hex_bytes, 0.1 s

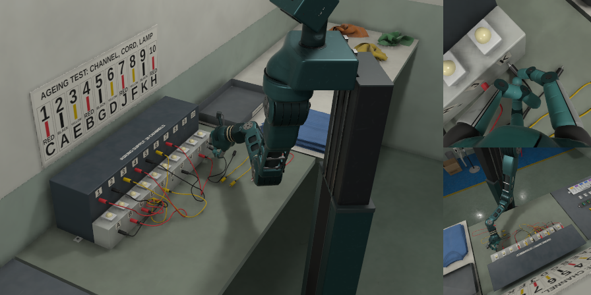R 3 1178 1850, -29 79 54, 92 39 -7, 16, tips 0 29 105, 8 5 149, -9 5 149. Base. Camera 2009, 1 53 84, 100 -3 0

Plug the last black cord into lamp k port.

7FD807801800800800FCE800800800800800800800800800800800800
